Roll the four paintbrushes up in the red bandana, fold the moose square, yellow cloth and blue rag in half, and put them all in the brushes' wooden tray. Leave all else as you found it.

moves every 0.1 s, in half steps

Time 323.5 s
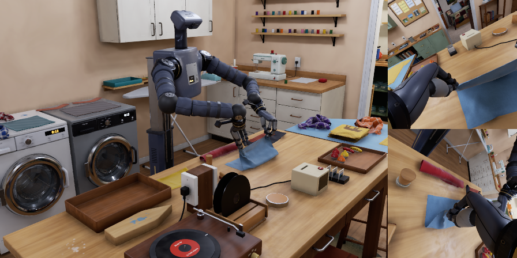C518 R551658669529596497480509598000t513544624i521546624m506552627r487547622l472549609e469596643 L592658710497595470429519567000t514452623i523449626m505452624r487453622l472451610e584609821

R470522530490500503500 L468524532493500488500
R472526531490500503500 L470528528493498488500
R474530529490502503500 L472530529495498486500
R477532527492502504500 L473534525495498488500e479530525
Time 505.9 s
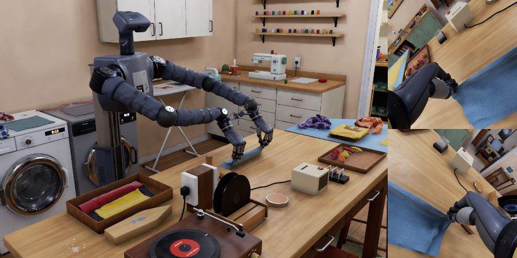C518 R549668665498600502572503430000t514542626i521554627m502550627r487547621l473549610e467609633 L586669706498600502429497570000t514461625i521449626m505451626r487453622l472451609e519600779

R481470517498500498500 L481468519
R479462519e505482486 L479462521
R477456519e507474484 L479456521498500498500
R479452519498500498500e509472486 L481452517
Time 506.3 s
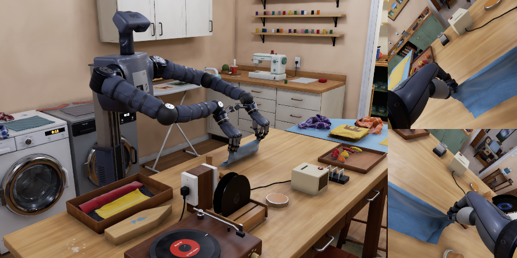C518 R544660669499600501571501430000t514542626i521554627m502550627r487547621l473549610e468606630 L582660710500600501429499570000t514461625i521449626m505451626r487453622l472451609e517597788

R483450515e511470491 L483450515498500498500
R487446511496500498500e508472492 L487446511496500498500
R490446507 L489444509
R492446508498500498500 L492446508498500498500
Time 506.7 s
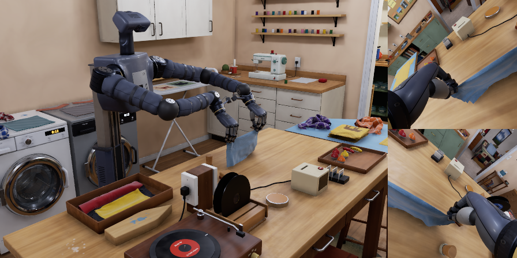C518 R541648672501600499571498430000t514542626i521554627m502550627r487547621l473549610e469600628 L579648713501600499429502570000t514461625i521449626m505451626r487453622l472451609e515592794

R494446506498500498500 L494446506
R494448506496500498500 L494448506496500498500
R496450504496500498500 L496452504496500498500
R498456504498500498500 L498456502498500498500
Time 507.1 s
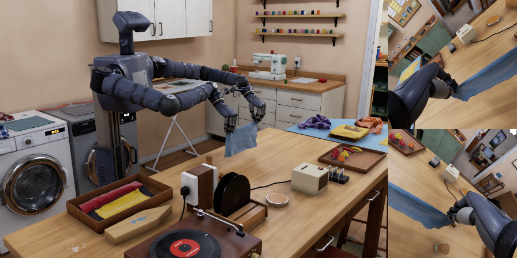C518 R540638673503600497571495430000t514542626i521554627m502550627r487547621l473549610e471595628 L578638713503600497429504570000t514461625i521449626m505451626r487453622l472451609e514588798

R498464502498500498500e506478498 L498462502498500498500
R498470500498500498500e506478498 L498470502e500482508
R498476500 L498474500498500498500
R500480500498500500500 L500480500
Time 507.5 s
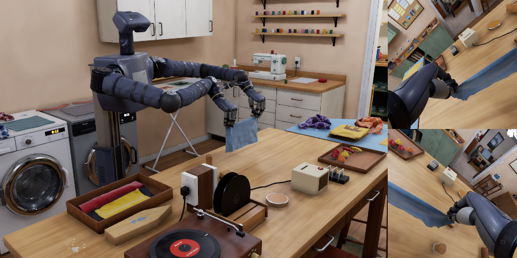C518 R540630673505600496571494430000t514542626i521554627m502550627r487547621l473549610e472591627 L578630714505600495429507570000t514461625i521449626m505451626r487453622l472451609e514585800

R500488500 L500488500
hold
R500498500
hold
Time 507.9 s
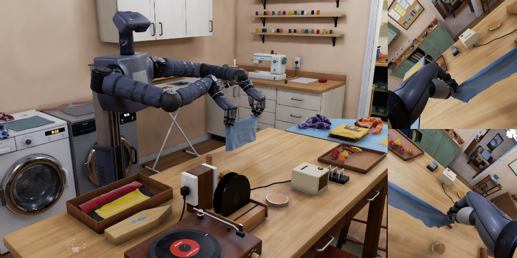C518 R540629673505600495571493430000t514542626i521554627m502550627r487547621l473549610e472590628 L578629714505600495429507570000t514461625i521449626m505451626r487453622l472451609e514585800

hold
hold
hold
hold
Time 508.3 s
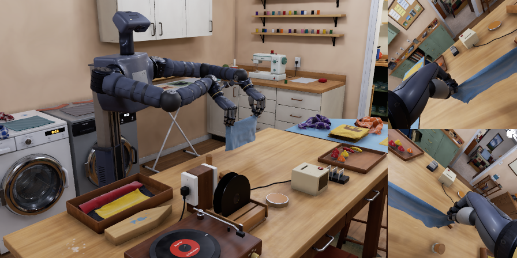C518 R540629673505600495571493430000t514542626i521554627m502550627r487547621l473549610e472590628 L578629714505600495429507570000t514461625i521449626m505451626r487453622l472451609e514585800

hold
hold
hold
hold
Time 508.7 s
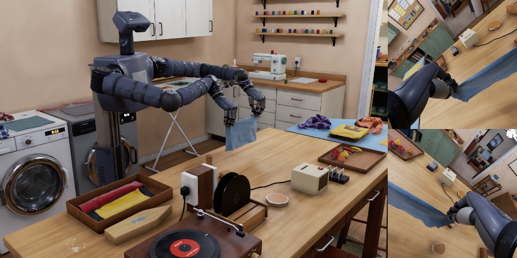C518 R540629673505600495571493430000t514542626i521554627m502550627r487547621l473549610e472590628 L578629714505600495429507570000t514461625i521449626m505451626r487453622l472451609e514585800

hold
hold
hold
hold
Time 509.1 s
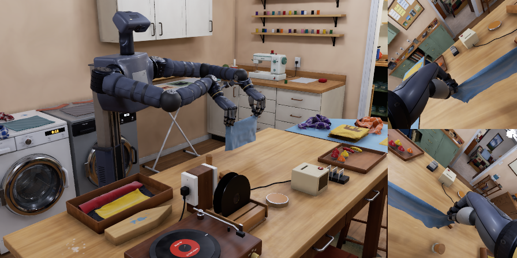C518 R540629673505600495571493430000t514542626i521554627m502550627r487547621l473549610e472590628 L578629714505600495429507570000t514461625i521449626m505451626r487453622l472451609e514585800

hold
hold
hold
hold
B500500498
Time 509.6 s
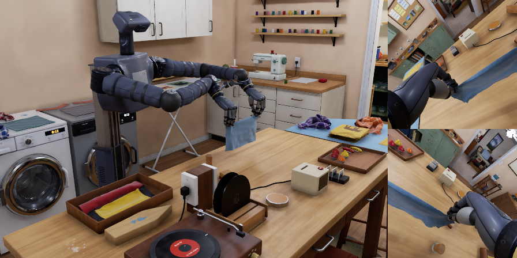C518 R540629673505600495571493430000t514542626i521554627m502550627r487547621l473549610e472590628 L578629714505600495429507570000t514461625i521449626m505451626r487453622l472451609e514585800

B500500489
B500500474
R498500496 L498500496 B500500460
L498500492 B500500449
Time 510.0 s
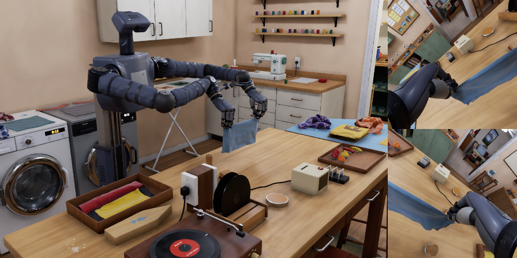C518 R536629661504600494565493424000t514542626i521554627m502550627r487547621l473549610e466590623 L577629698504600495435507576000t514461625i521449626m505451626r487453622l472451609e520585792

B500500440
R498500496 B500500433
L498498500 B500500429
R498500500500500498500 L498498500 B500500428
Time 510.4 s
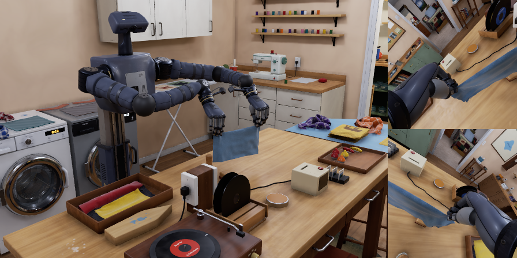C518 R522629634503600494547493412000t514542626i521554627m502550627r487547621l473549610e447590612 L570629662503600494453507588000t514461625i521449626m505450626r487453622l472451609e533585767

B500500429
B500500433
B500500440
Rt504535484 B500500450
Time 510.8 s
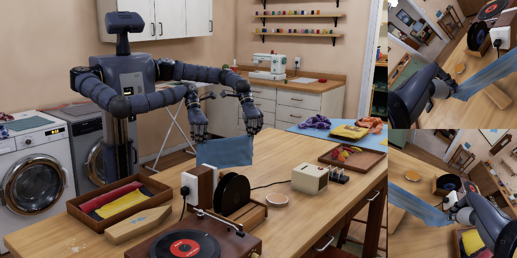C518 R504629612502600493529493405000t514542626i521554627m502550627r487547621l473549610e424591606 L556629630502600494471507595000t514461625i521450626m505450626r487453622l472451609e541585739

R500498504 B500500461
L502500504 B500500474
L504500504 B500500488
R504500504 L504500506
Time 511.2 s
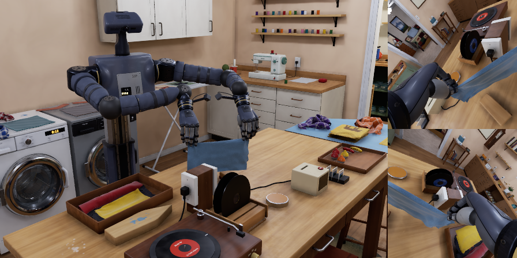C518 R497629606502600493522493403000t515542626i521554627m502550627r487547621l473549610e415591604 L551629620502600494477507597000t514461625i521450626m505450626r487453622l472451609e543585727

hold
hold
hold
hold
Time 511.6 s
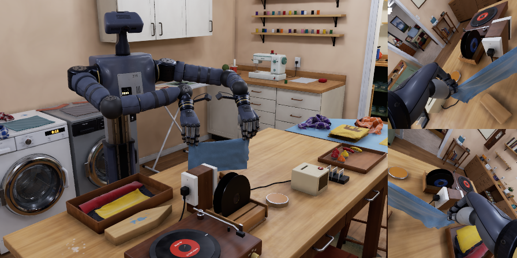C518 R497629607502600493523493403000t515542626i521554627m502550627r487547621l473549610e416591605 L551629621502600493477507597000t514461625i521450626m505450626r487453622l472451609e543585728

hold
hold
hold
hold
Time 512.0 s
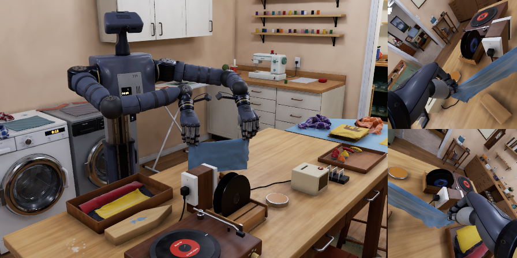C518 R497629607502600493523493403000t515542626i521554627m502550627r487547621l473549610e416591605 L551629621502600493477507597000t514461625i521450626m505450626r487453622l472451609e543585728

hold
hold
hold
R494500498 L494500500
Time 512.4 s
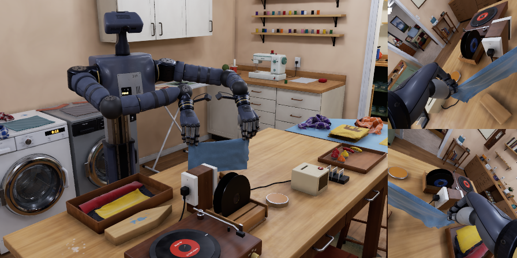C518 R497629606502600493523493403000t515542626i521554627m502550627r487547621l473549610e416591605 L551629621502600493477507597000t514461625i521450626m505450626r487453622l472451609e543585728

R486500495500498500500 L486500499500498500500
R478500493500496500500 L478500499500496500500
R472500490500496500500 L470498498500496500500
R467500488500494500500 L464498496500496500500
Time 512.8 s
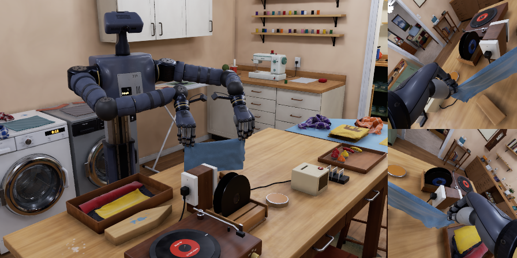C518 R492629605502600493525493404000t514542626i521554627m502550627r487547621l473549610e411591602 L546629620502600493475507596000t514461625i521450626m505450626r487453622l472451609e543585728

R461500486500494500500 L458500496500494500500
R455500484500494500500 L450500495500492500500
R449500481500492500500 L444500495500492500500
R443500479500490500500e438496471 L436498495500492500500
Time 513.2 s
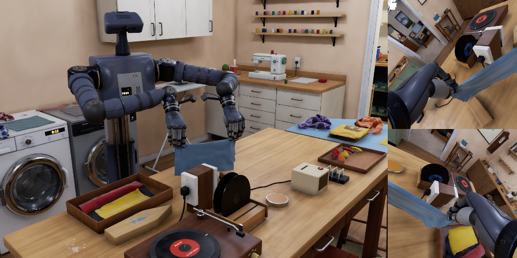C518 R482629601503600493531492405000t514542626i521554627m502550627r487547621l473549610e401593596 L534629619502600493469507595000t514461625i521450626m505450626r487453622l472451609e543586725

R437498477500490500500 L430498494500490500500
R435498474500490502500 L428500492500490498500
R435500474500490502500 L428500492500490498500
R435500476500490500500 L426500494500490500500e492508460
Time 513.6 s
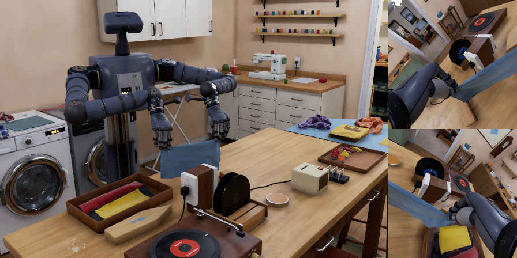C518 R468629595503600493538492408000t514542626i521554627m502550627r487547621l473549610e385592590 L519629617503600493462508592000t514461625i521450626m505450626r487453622l472451609e542589718

R435500476500490500500 L426502494500490500500e492506458
R435500476500490500500 L426500494498490500500
R435500476500490500500e414490493 L428498494500490500500
R435500476500490500500e416488499 L428500492500490500500
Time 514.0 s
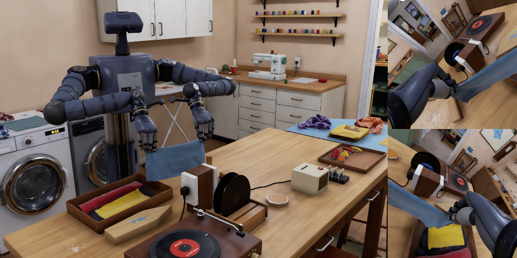C518 R453629590504600493545492411000t514542626i521554627m502550627r487547621l473549610e366591588 L502629616504600493454508589000t514461625i521450626m505450626r487453622l472451609e539591708

R437500477500490500500e414488503 L428500492500490500500
R437500477500490500500 L428500492500490500500
R437500477498490500500 L426500492500490500500
R437502477500490500500 L426502494500490500500
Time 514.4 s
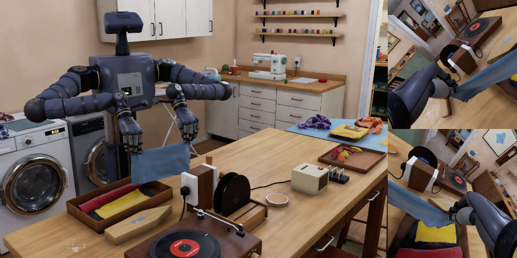C518 R439630584505600492552491415000t514542626i521554627m502550627r487547621l473549610e347589590 L486629614504600492447509585000t514461625i521450626m505450626r487453622l472451609e533594694

R437502477500490500500 L428504494500490498500
R439502477500490500500 L428504492500490498500e453510435
R439504477500490500500 L428504492500490500500e451506437
R439506479498488498500 L428506494500490500500
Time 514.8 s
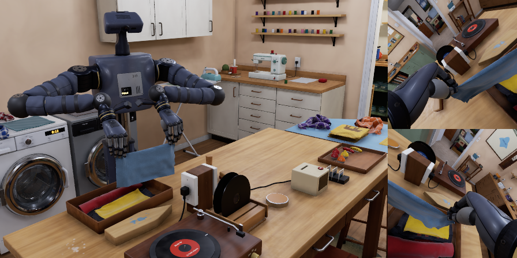C518 R427630579505600493558491419000t514542626i521554627m502550627r487547621l473549610e329585596 L472630612506600493442509581000t514461625i521450626m505450626r487453622l472451609e523597680

R439508479500490498500 L428508494500490500500
R441508479500490500500 L428508492500490500500e445490443
R443508479500490500500 L432510492500490500500e449468443
R447510481500492500500 L438510493500492500500e451462449
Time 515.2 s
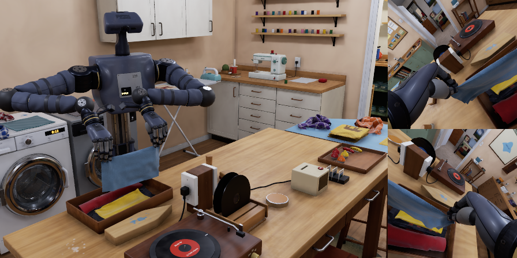C518 R413632574506600493565490424000t514542626i521554627m502550627r487547621l473549610e315581605 L455633610506600493435510575000t514461625i521450626m505450626r487453622l472451609e510595667

R451510481500492500500 L442510495500492500500e452462455
R457510484500492500500 L446508495500492500500e450466459
R461510486498494500500 L452508495500494500500e454476467
R465508488498494500500 L458508496500494500500e459490476
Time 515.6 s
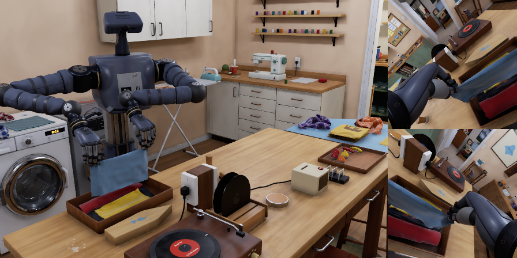C518 R403635570507599492569490428000t514542626i521554627m502550627r487547621l473549610e307577612 L443634609507599493431510572000t514461625i521450626m505450626r487453622l472451609e500588658

R469508488500494500500 L462506496
R472506490 L466506496500496500500
R476506493500498500500 L472506496498496500500
R480506493500496500500 L476506499498496500500
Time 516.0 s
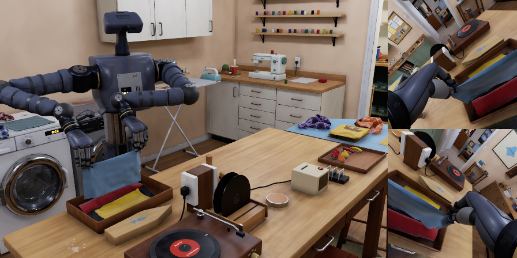C518 R397636568507599493571490430000t514542626i521554627m502550627r487547621l473549610e303575616 L436636608508599493429511569000t514461625i521450626m505450626r487453622l472451609e492589654

R484504495 L480506499
R488502497500498500500 L486504499500498500500
R492502498 L492502500
L496500500
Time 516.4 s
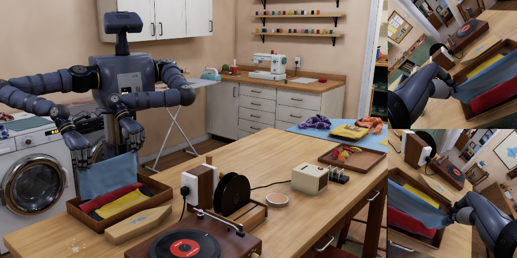C518 R395637567507599493572490431000t514542626i521554627m502550627r487547621l473549610e301574618 L433637608508599493428511568000t514461625i521450626m505451626r487453622l472451609e488590653

hold
hold
hold
R500500500
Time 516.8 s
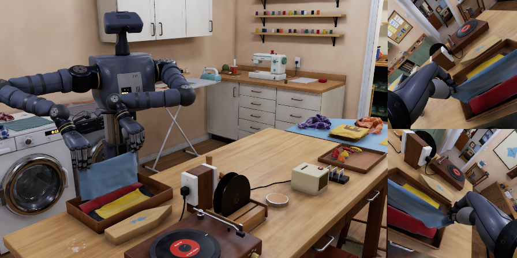C518 R395637567507599493572490431000t514542626i521554627m502550627r487547621l473549610e301574618 L433637608508599493428511568000t514461625i521450626m505450626r487453622l472451609e488590653

hold
hold
hold
R498500504 L498500504
R494500508 L494500508
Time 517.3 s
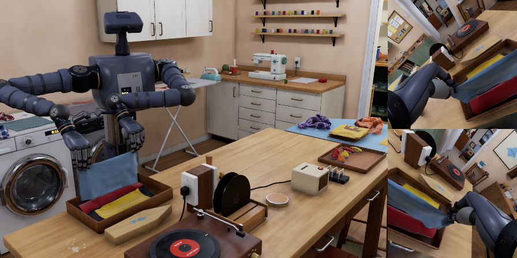C518 R395637568507599493572490431000t514542626i521554627m502550627r487547621l473549610e301574618 L433637608508599493428511568000t514461625i521450626m505451626r487453622l472451609e488590653

R489504511 L489504511
R487508511 L487508511
R494518506498498498500 L494518506
R504526498 L502526498498500498500
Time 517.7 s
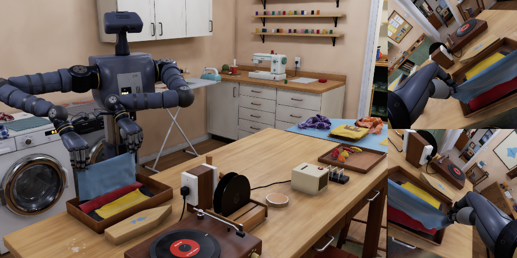C518 R393639569508599492572489432000t514542626i521554627m502550627r487547621l473549610e300574620 L431639610508599492428511568000t514461625i521450626m505451626r487453622l472451609e486592653

R511528491498500498500 L510530493
R513528489 L513530489498500498500
R513528487498500498500 L515528487e503528510
R515526487496500498500 L515526487498500498500e505540514
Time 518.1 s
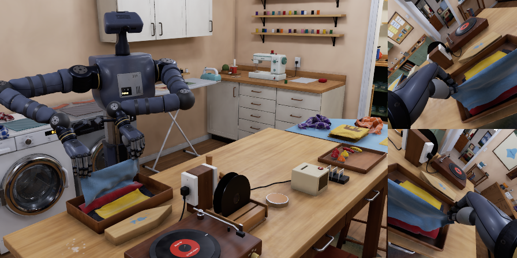C518 R395645567510599491572487432000t514542626i521554627m502550627r487547621l473549610e302576617 L433645607510599491428513568000t514461625i521450626m505451626r487453622l472451609e487596654

R515524487496500498500 L517524487e505540516
R517524487498500498500 L517524487496500498500e503538516
R515524485498500498500 L515524487496500498500e501536516
R515524487496500496500 L517524485496500498500e501526512
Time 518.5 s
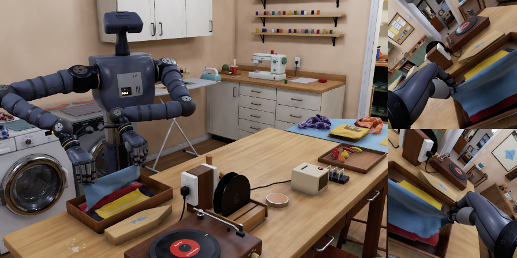C518 R399651564511599490572485432000t514542626i521554627m502550627r487547621l473549610e305580613 L437651604511599489428515568000t514461625i521450626m505451626r487453622l472451609e488605658

R517522485 L517524485496500496500e501522512
R515524485496500498500 L517524487e501526514
R517524485 L515524487498500498500e501522512
R517522485498500498500 L517524485496500498500e501522512
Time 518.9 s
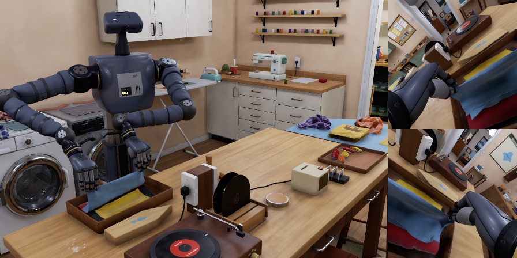C518 R402657560513598487572482433000t514542626i521554627m502550627r487547621l473549610e309583610 L441656601514598488429518568000t514461625i521450626m505451626r487453622l472451609e488610661

R517522485496500496500 L517524485496500498500e499526514
R515524487 L517524485498500498500e499522512
R515524485498500498500 L515522487496500498500e497524514
R517524485498500498500 L515524487496500498500e495526516
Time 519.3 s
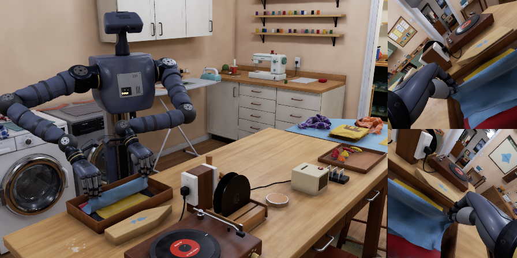C518 R406662557516598486571479433000t514542626i521554627m502550627r487547621l473549610e313588608 L444662597515598485429521567000t514461625i521450626m505451626r487453622l472451609e488615664

R517524487496500498500 L517524485498500498500e497518512
R517522485496502498500 L517524485498500498500e500508506
R515522483498502498500 L517522485496500498500e500506504
R517522483498500498500 L517522485e498514508
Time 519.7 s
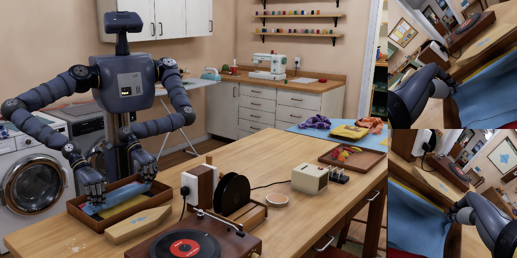C518 R409666554517597484571477433000t514542626i521554627m502550627r487547621l473549610e317592606 L448666594517597484429523567000t514461625i521450626m505451626r487453622l472451609e488618666

R517522485498500498500 L517522485498500498500e493522512
R517518485498500498500e521512489 L517520485e495516510
R515516485 L517516485
R515514487 L517514487
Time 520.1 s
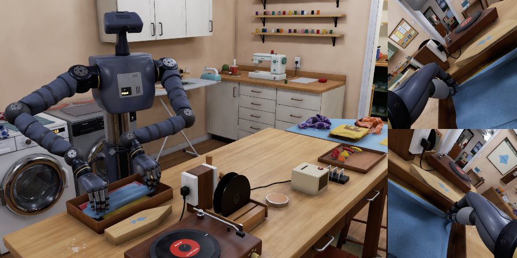C518 R413671550518597483570475433000t514542626i521554627m502550627r487547621l473549610e322596603 L451671591518597483430525567000t514461625i521450626m505451626r487453622l472451609e487621667

R513512491498500500500 L513512489498500498500
R511510491 L511510491
R506508492 L506506494
R506504494 L506506496
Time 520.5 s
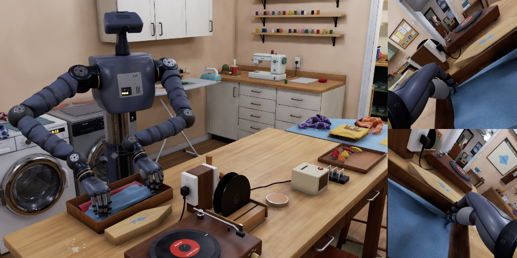C518 R416674548519597482570474434000t514542626i521554627m502550627r487547621l473549610e325598602 L454674588519597482430526567000t514461625i521450626m505451626r487453622l472451609e487621668

hold
hold
L500498500
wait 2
L500500500
Rt504530487i499483493m503492495r500502501l499501500 Lt504472488i499515494m499506496r500498500l500498500
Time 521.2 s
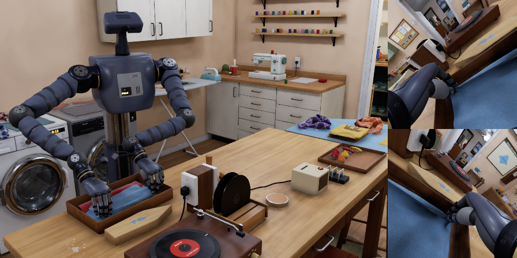C518 R416674547518597482570474434000t514542626i521554627m502550627r487547621l473549610e325598602 L455674588519597482430526567000t514461625i521450626m505451626r487453622l472451609e487621668

Rt502511495i500496498m502502498r500509501l498510501 Lt502489495i500499500m499495499r500489501l499491501
Rt501490499i499511499m501515499r499518501l499517501 Lt501509499i501487501m499487500r499478502l499481501
Rt500485499i499516499m501517499r500520500l499519500 Lt501516499i501481500m500484500r500481500l500479500
Rt500478499i499516498m501514499l501513499 Lt501519500i501482498m500487499r501488499l501486499
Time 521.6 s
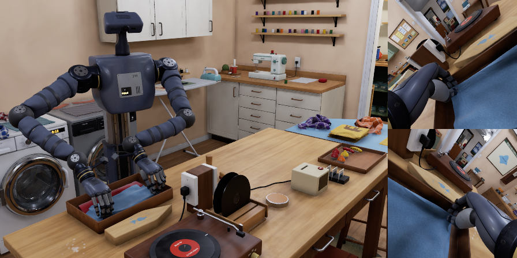C518 R416674547518597482570474434012t515536624i521563626m504563625r487564622l471565610e325598602 L455674588519597482430526566013t515467624i521439626m504439625r487434623l471434610e487621668

Rt500486500i500508500m500508500r501507499 Lt500510500i500490499m500490500r501495498
Rt500494500i500502500l501503499 Lm500495500l501498499
Rr500501500 Lr500499500
L500498500
R500498500
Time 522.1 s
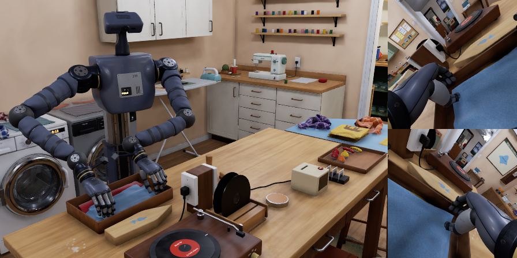C518 R416674547518597482570474434033t515523624i521571625m504571625r488571622l472572609e325598602 L455674588519597482430526566033t515477624i521429625m504430625r488429622l473427609e487621668

L500496500
R500496502 L500496502
R500494502 L500494502
R500492500 L500492502
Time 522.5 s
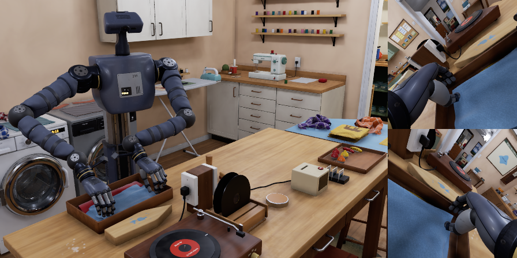C518 R416674547518597482570474434033t515523624i521571625m504571625r488571622l472572609e325598602 L455674588519597482430526566033t515477624i521429625m504430625r488429622l473427609e487621668

R500490502 L500492500
R500490502 L500490500
R500488502 L498486502
R498484502 L500484502
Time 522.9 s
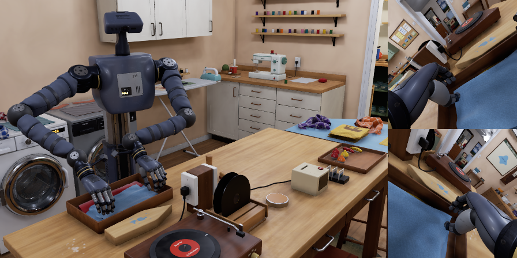C518 R416671547518597482570474434033t515523624i521571625m504571625r488571622l472573609e324596602 L454671588519597482430526566033t515477624i521429625m504430625r488429622l473427609e487620667

R498480502 L500482502
R500476502 L498478502
R500476502 L498476502
R498476502 L498476502
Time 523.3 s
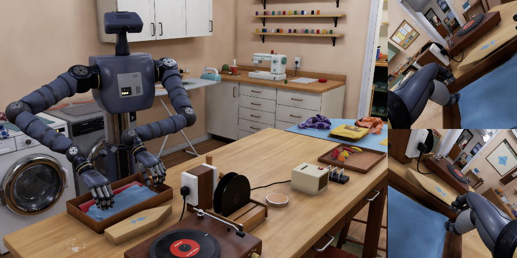C518 R416667548518597482570474434033t515523624i521571625m504571625r488571622l472573609e322594602 L454667588519597482430526566033t515477624i521429625m504430625r488429622l473427609e488619667

R498476502 L500478502e506486492
R498482502 L500482502
R500490502 L500488500
R500496500
